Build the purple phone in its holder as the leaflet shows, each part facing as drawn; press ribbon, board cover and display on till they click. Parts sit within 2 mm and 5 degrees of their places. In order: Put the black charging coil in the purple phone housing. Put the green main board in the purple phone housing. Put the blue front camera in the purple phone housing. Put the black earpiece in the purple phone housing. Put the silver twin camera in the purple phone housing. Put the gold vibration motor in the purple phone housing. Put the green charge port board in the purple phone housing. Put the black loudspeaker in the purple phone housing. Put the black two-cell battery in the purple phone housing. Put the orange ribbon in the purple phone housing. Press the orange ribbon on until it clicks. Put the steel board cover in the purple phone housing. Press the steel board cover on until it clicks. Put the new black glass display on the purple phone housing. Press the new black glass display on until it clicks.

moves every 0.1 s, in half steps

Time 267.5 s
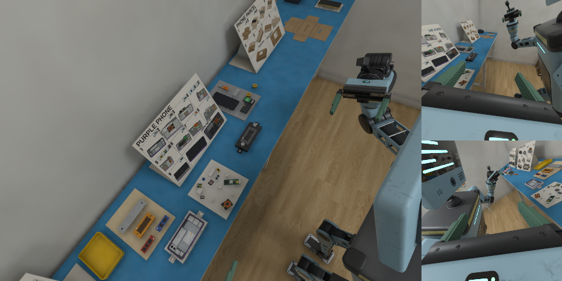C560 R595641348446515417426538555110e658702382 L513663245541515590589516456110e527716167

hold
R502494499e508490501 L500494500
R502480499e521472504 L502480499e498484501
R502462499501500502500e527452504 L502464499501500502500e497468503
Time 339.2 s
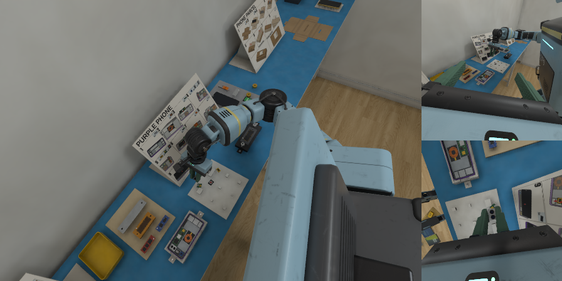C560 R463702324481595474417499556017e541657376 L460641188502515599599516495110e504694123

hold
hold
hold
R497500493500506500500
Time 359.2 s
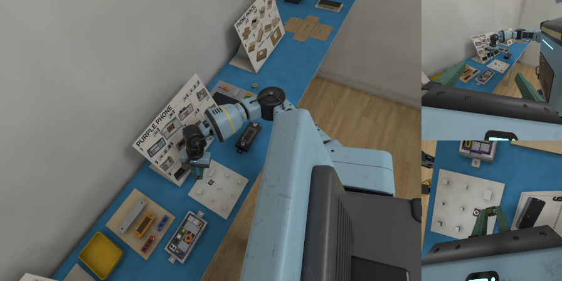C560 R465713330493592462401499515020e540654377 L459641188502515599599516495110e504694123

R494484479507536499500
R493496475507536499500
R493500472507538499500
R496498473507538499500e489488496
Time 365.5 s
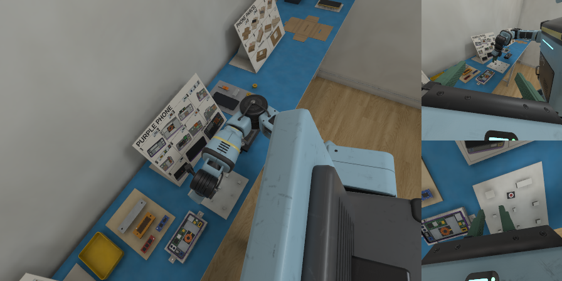C560 R472711316484597517562496578032e524653367 L459641188502515599599516495110e504694123

R531518586505504516500
R526528574504504515500
R517540543502504509500
R507542518
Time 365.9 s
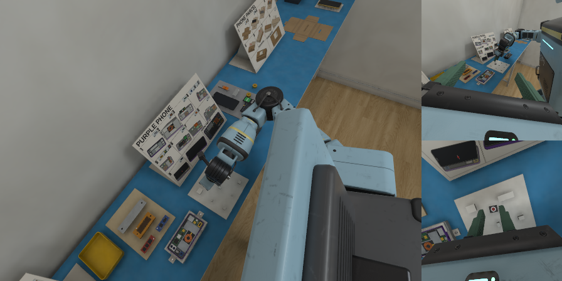C560 R477717329476595520564500577032e539654376 L460641188502515599599516495110e504694123

R500532503
R498518501
hold
R500502500
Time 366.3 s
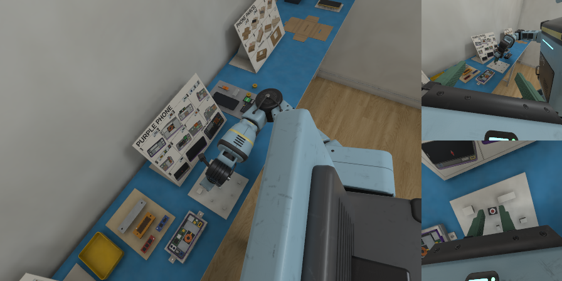C560 R476721329476595520564500577032e539656376 L459641188502515599599516495110e504694123

hold
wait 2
R500510500500500500495
R500522500
R500526500
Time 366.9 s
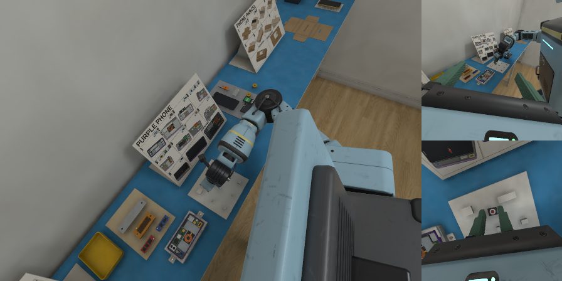C560 R476723329477595520564500577027e539657375 L459641188502515599599516495110e504694123

R500524500
R500514500
hold
hold
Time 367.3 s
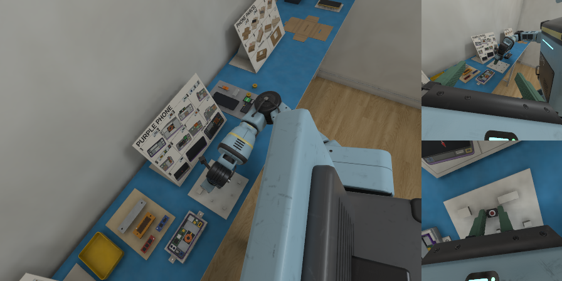C560 R476726329476595520564500577027e539659375 L459641188502515599599516495110e504694123

R500500500500500500497
R500500500500500500496
hold
R500500500500500500497
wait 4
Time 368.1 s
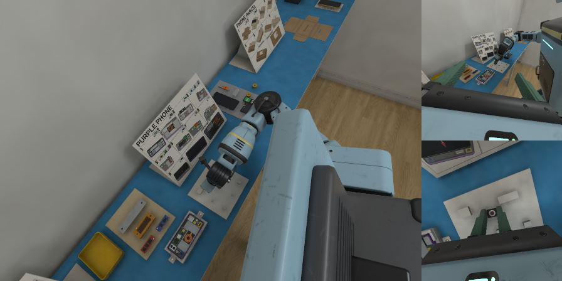C560 R476726329476595520564500577022e539659375 L459641188502515599599516495110e504694123

R500484500
R500466500
R497442497500496500500e498468504
R497428493502490499500
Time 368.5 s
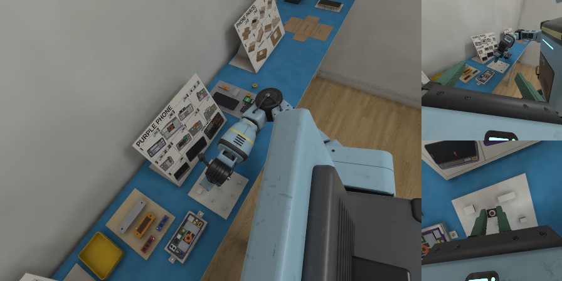C560 R476719329476595520563500577022e539656376 L459641188502515599599516495110e504694123

R492442483502480499500
R487472474502470499500
R483490470502464499500
R480494469502462499500
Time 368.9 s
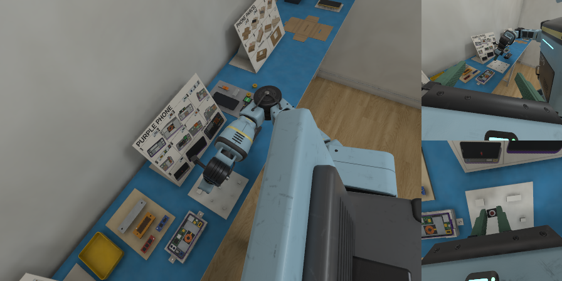C560 R474711324473595516547498588022e537652375 L459641188502515599599516495110e504694123

R482496468502462499500
R483496470500464500500
R483496470500464500500e485492494
R483498470501464502500e484490493
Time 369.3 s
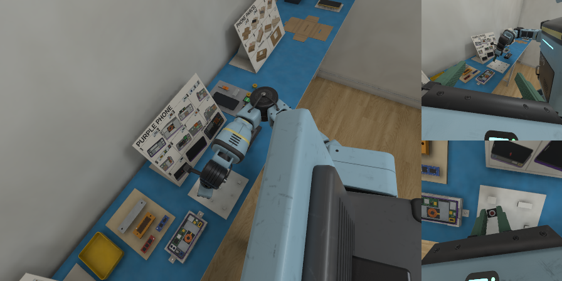C560 R469710317470595508517497598022e533651373 L459641188502515599599516495110e504694123

R483498470503462500500
R483496470503462500500
R486500470500464500500
R486500470500464500500
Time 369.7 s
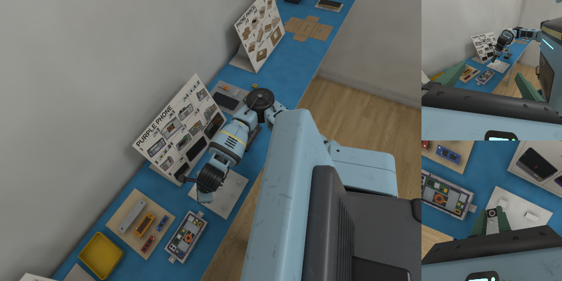C560 R466710311469595502493496600022e529650371 L459641188502515599599516495110e504694123

R485500469503462500500
R483500470501462502500
R485500471501464502500
R486500470501464502500
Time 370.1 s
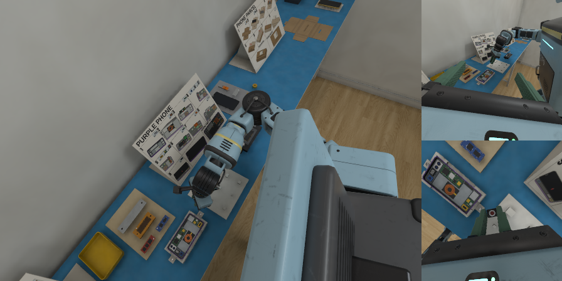C560 R463710304469595494465494594022e526650369 L459641188502515599599516495110e504694123

R485502469501464502500e480496485
R485502469500464500500e480494485
R485502469503462500500e479498484
R486504470501462502500e479498484
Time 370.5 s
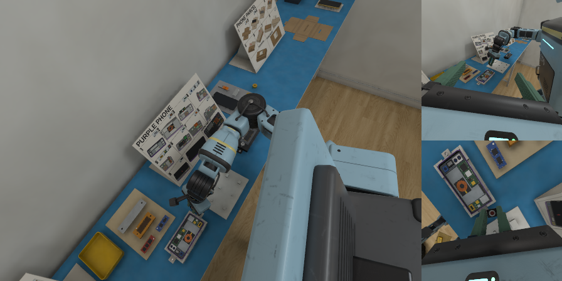C560 R459711297472595487438493578022e522650366 L459641188502515599599516495110e504694123

R486502470501464502500e480498485
R485504471501464502500
R486514473501466502500
R489526473501468502500
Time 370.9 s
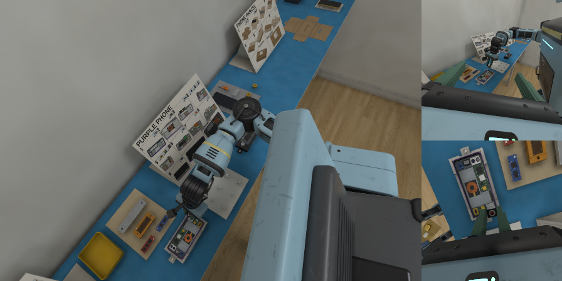C560 R457712291475595481422491561022e517650362 L459641188502515599599516495110e504694123

R493540485500480500500
R498548494
R500538500
R500518500
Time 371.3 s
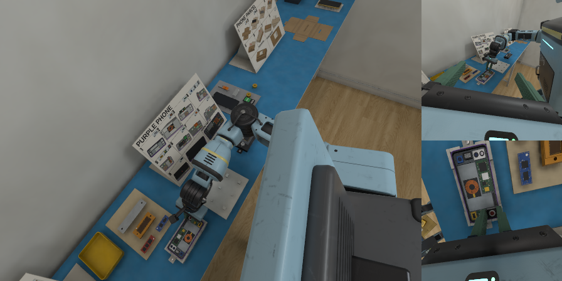C560 R456721289477595479416491554022e516655360 L459641188502515599599516495110e504694123

R500506500
hold
hold
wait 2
R500504500
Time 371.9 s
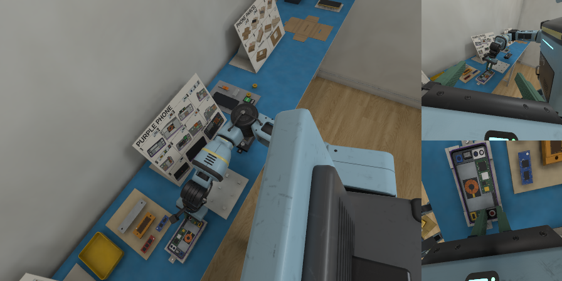C560 R456722289477595479416491554022e516656360 L459641188502515599599516495110e504694123

R500508500
R500510500
R499508498
hold
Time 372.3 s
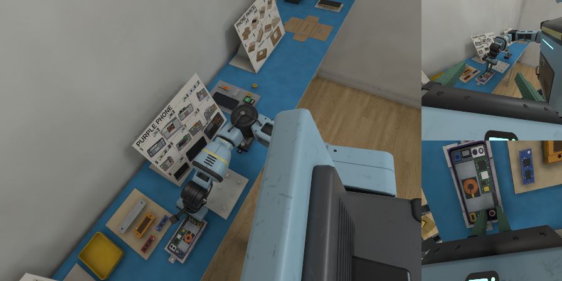C560 R456723289477595479416491554022e516656360 L459641188502515599599516495110e504694123

hold
hold
R500500500500500500504
hold
hold
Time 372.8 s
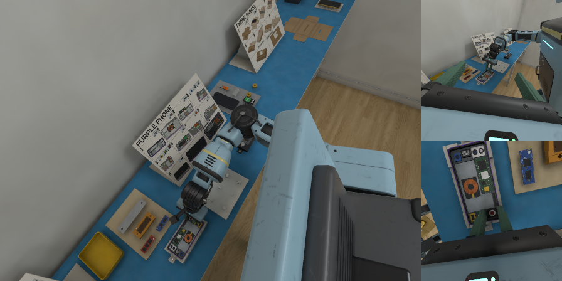C560 R456723289477595479416491554026e516657360 L459641188502515599599516495110e504694123

hold
R500498500
R501494502
R500494500
R500496500
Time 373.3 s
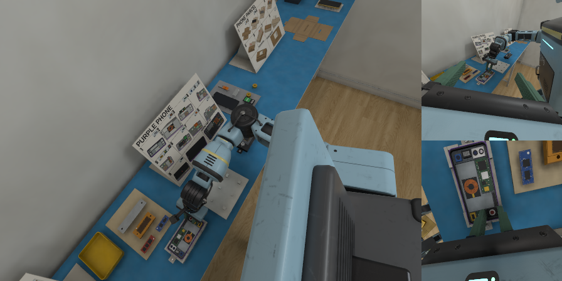C560 R456723289477595479416491554026e516656360 L459641188502515599599516495110e504694123

hold
hold
hold
R500490500
R500476500
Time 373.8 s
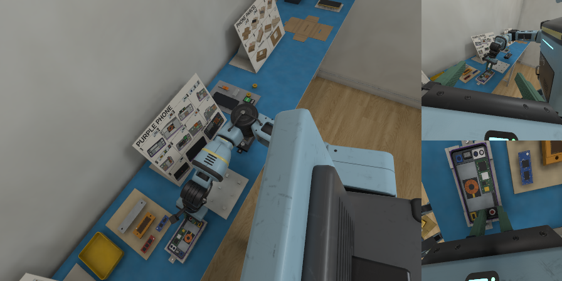C560 R456721289477595479416491554026e516656360 L459641188502515599599516495110e504694123

R500458500
R500444500e499466506
R500444500e499464506
R500450500
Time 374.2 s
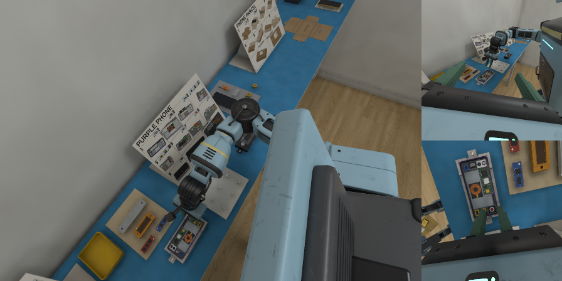C560 R456710289476595479416491554026e516650361 L459641188502515599599516495110e504694123

R500466500
R500478500
R500490500
hold
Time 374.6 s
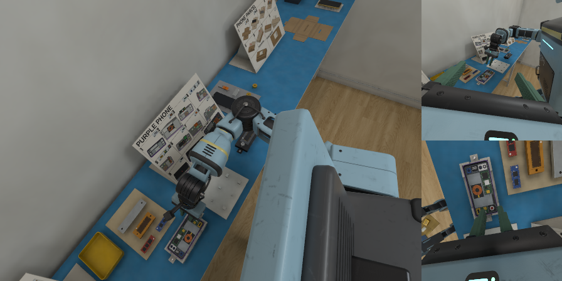C560 R456706289476595479416491554026e516647361 L459641188502515599599516495110e504694123

hold
B500499499
B500495493
B501487482
B501479470
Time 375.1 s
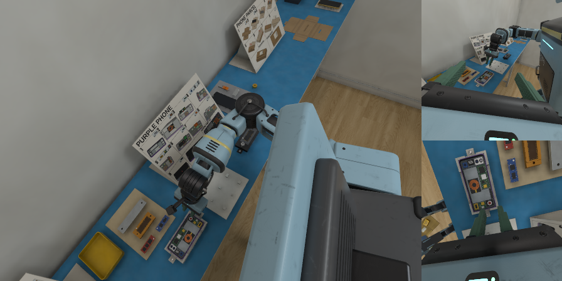C560 R458706296476595480418491557026e519647365 L458641194506515599598516492110e502694126

B501473463
B501472461
B502475464
B501482474
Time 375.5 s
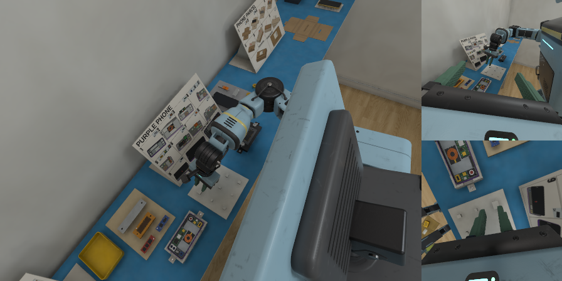C560 R469706319474595482425491566026e537647380 L458641219517515597597516481110e493694145

B501490486
hold
hold
hold
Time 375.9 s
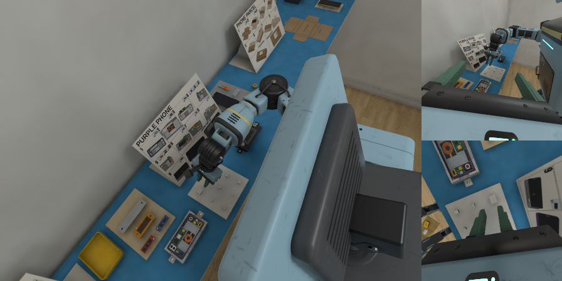C560 R470706321473595483426491567026e541647383 L458641221518515597597516480110e492694149

hold
hold
hold
hold
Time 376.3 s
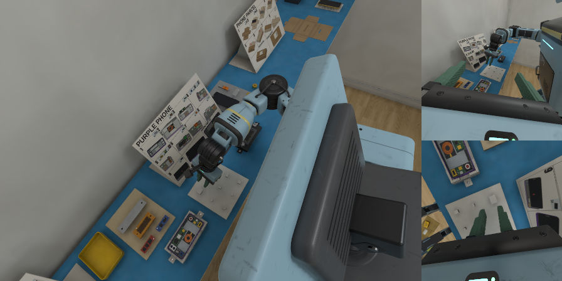C560 R470706321473595483426491567026e541647383 L458641221518515597597516480110e492694149

R501500502500500500540
R504496515500504500540
R508490532500510500540
R515482560498520501540
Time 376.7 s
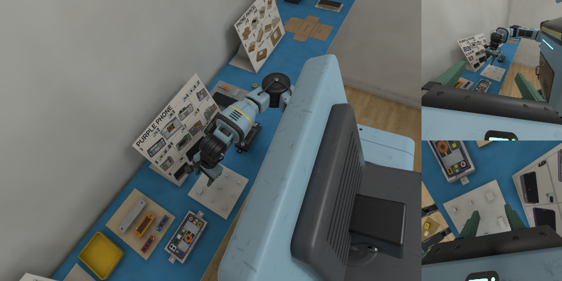C560 R472704326473595484430491571063e544647385 L458641221518515597597516480110e492694149

R523476582496526501540
R525472595496530501540
R528470601497530500500
R526470602498532501500e574482528
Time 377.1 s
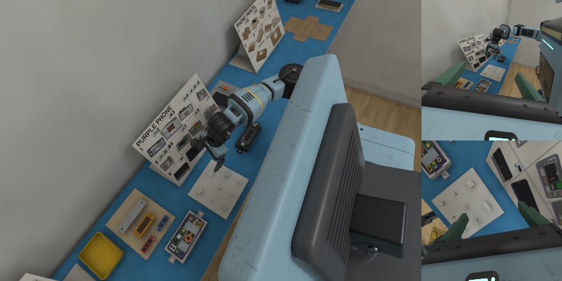C560 R477698347469594488447493585110e559645392 L458641221518515597597516480110e492694149

R526472602498532501500e573482523
R528472601498532501500e568488517
R528472601497532503500e564490512
R526474602497532503500
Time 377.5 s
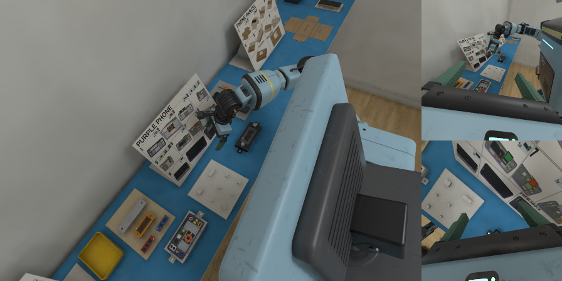C560 R483692369465593494470494595110e574642396 L458641221518515597597516480110e492694149

R526478602498530501500
R526478602498530501500
R527480604498532501500
R529480605497532503500
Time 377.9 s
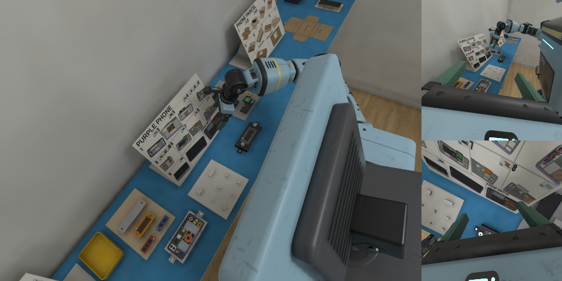C560 R489687392463593501493496600110e585641398 L458641221518515597597516480110e492694149

R527482604498532504500
R529484605500532503500
R529486605500532503500e523492500
R529488605500532503500
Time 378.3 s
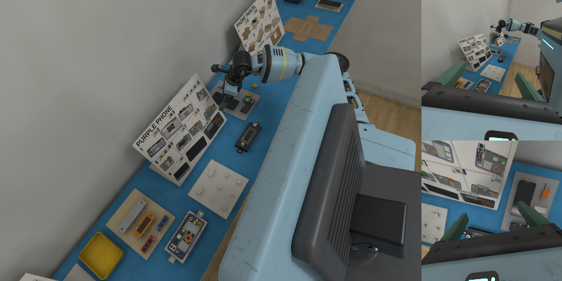C560 R495685412462592508513497599110e591640398 L458641221518515597597516480110e492694149

R529490605500532503500
R529490605500532503500
R529490605500532503500
R529492603500532503500
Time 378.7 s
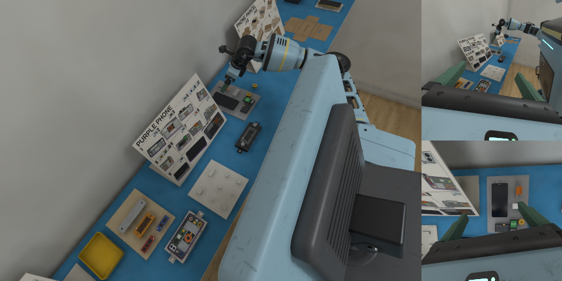C560 R502682437464592517539499592110e592640398 L458641221518515597597516480110e492694149

R527492597500530503500
R523496582501524502500
R515500560501518502500
R509506534
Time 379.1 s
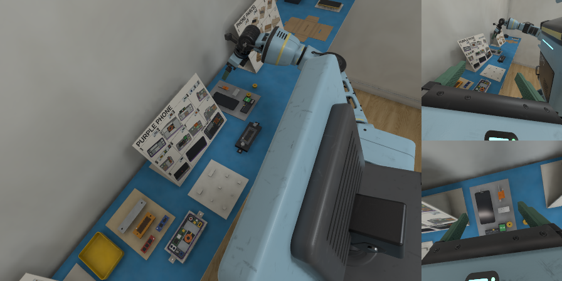C560 R506681453466591523554500584110e589640398 L458641221518515597597516480110e492694149

R502508512
R498506501
R499502498
hold
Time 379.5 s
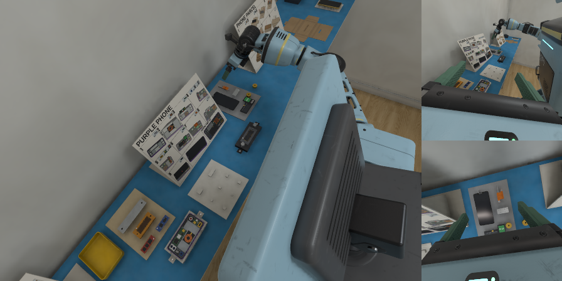C560 R506683454466591523554499584110e588641398 L458641221518515597597516480110e492694149

R500502500500502500500
hold
hold
hold
R507506492
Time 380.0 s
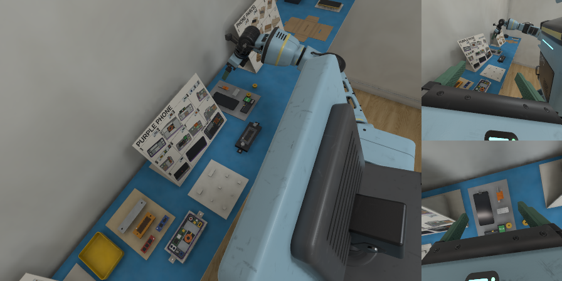C560 R506683454466591523555499584110e588641398 L458641221518515597597516480110e492694149

R516518482
R532534469499500498500
R543548458
R548560451497500497500
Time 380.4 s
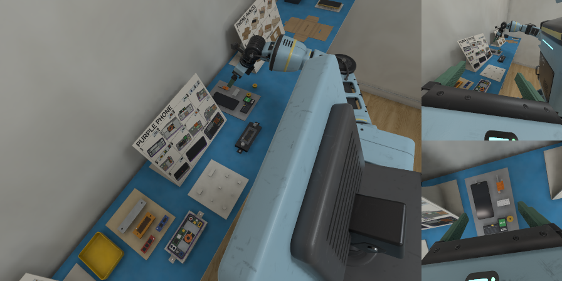C560 R514691446467591523555499584110e598643397 L458641221518515597597516480110e492694149

R549564450497500497500
R548566451497500497500
R546568452497500497500
R539572459497500497500
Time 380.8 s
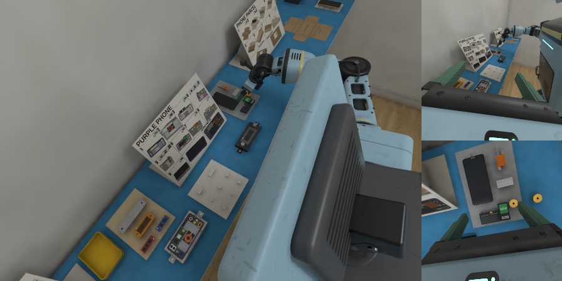C560 R523704437469592522555499584110e610645395 L458641221518515597597516480110e492694149

R527570470
R514562486499500498500
R505550496
R500530500
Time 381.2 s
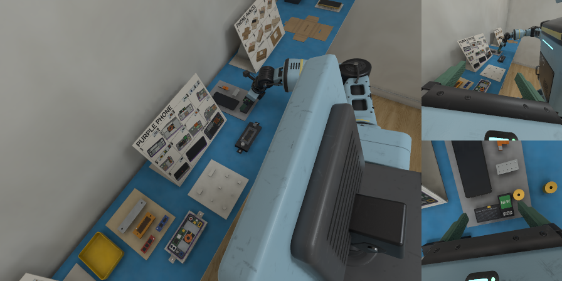C560 R526717433469593521555499584110e613646394 L458641221518515597597516480110e492694149

R500516500
hold
hold
R500500500
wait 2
R502510499500500500496
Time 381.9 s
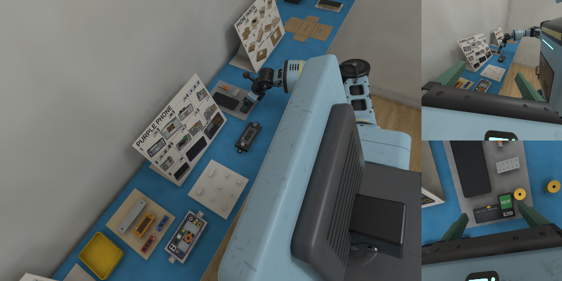C560 R526719433470593521555499584110e612647394 L458641221518515597597516480110e492694149

R503520500
R503526500
R501524502
R500514500
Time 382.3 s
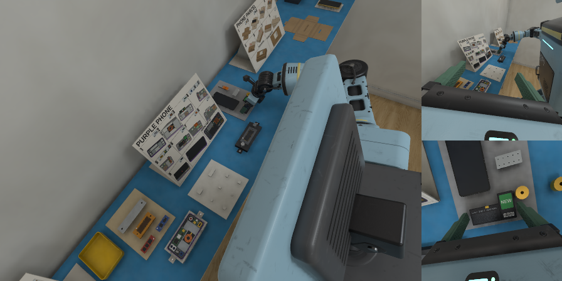C560 R527724433470593521555499584106e611648394 L458641221518515597597516480110e492694149

R500504500
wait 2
R500500500500500500497
hold
R500500500500500500497
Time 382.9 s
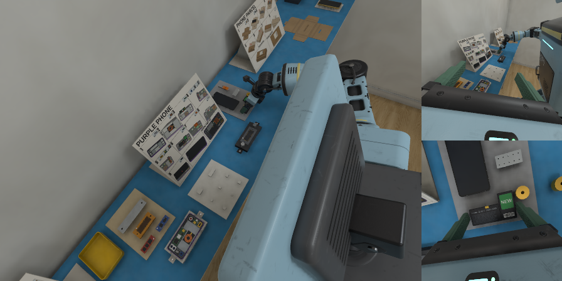C560 R527725433470593521555499584103e611648394 L458641221518515597597516480110e492694149

R500500500500500500497
R500500500500500500497
R500500500500500500497
R500500500500500500497
R500500500500500500497
hold
R500500500500500500497
hold
R500492500
R500476500
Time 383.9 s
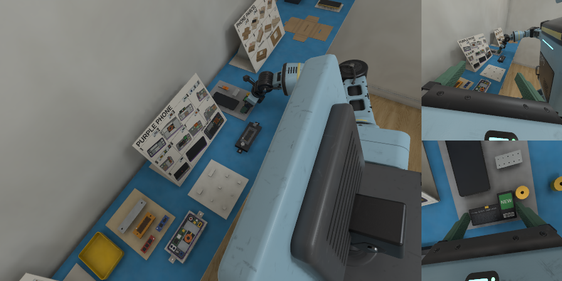C560 R527723433470593521555499584101e611648394 L458641221518515597597516480110e492694149

R499452496
R497428490
R486428467
R471450436
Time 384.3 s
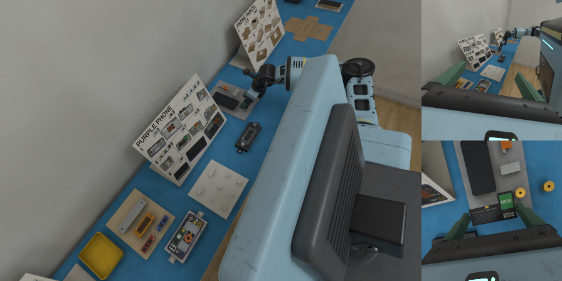C560 R525710428469593521555499584101e614645393 L458641221518515597597516480110e492694149

R457472412e485494507
R452484402e473494509
R454488401
R455492400
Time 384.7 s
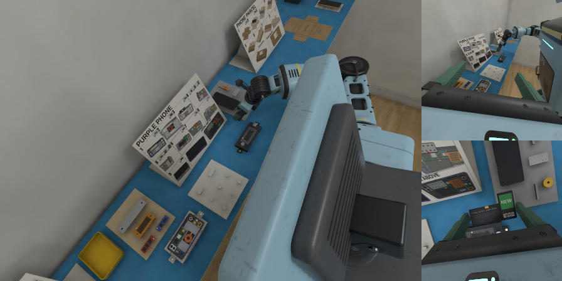C560 R515706407469593522555499583101e609644395 L458641221518515597597516480110e492694149

R455490400
R455488400
R454490398
R454492401e424498508
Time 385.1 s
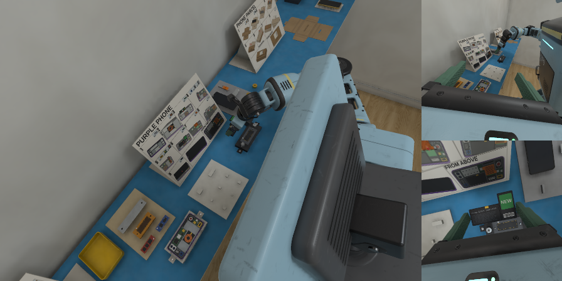C560 R505704385469593521555499583101e597646397 L458641221518515597597516480110e492694149

R454494401
R454492401500498500500
R455496400
R455496400e395500485
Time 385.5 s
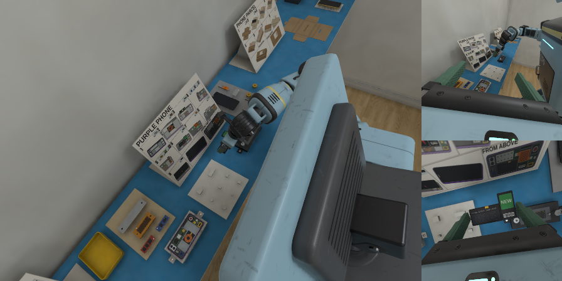C560 R495703364469593521554499584101e577646397 L458641221518515597597516480110e492694149

R454498401
R452500400
R454500398
R454502398
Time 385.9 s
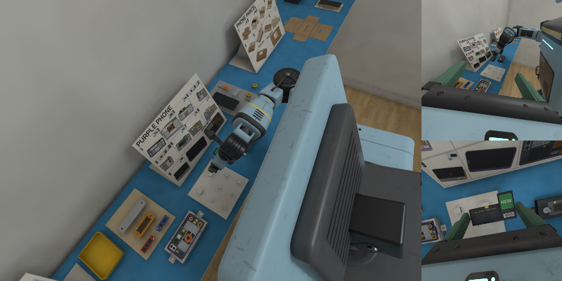C560 R485703342469593521554499584101e555648390 L458641221518515597597516480110e492694149

R452504400e398504444
R454506401e403502437
R455506403e411506431
R455508400e416510424
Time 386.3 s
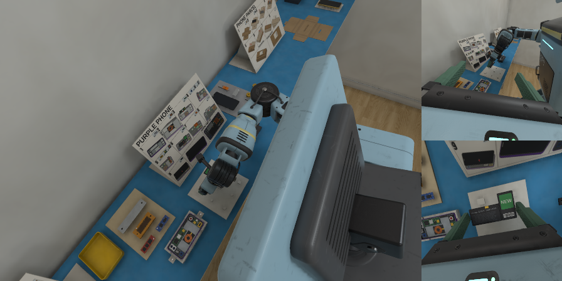C560 R475704320469593521555499584101e533649377 L458641221518515597597516480110e492694149

R455508400
R456512402
R454510401
R454510401
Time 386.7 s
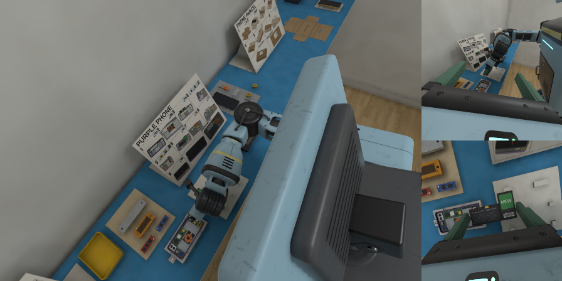C560 R465706299469593521554499584101e518652358 L458641221518515597597516480110e492694149

R455510400
R455510400
R457520409
R463536422
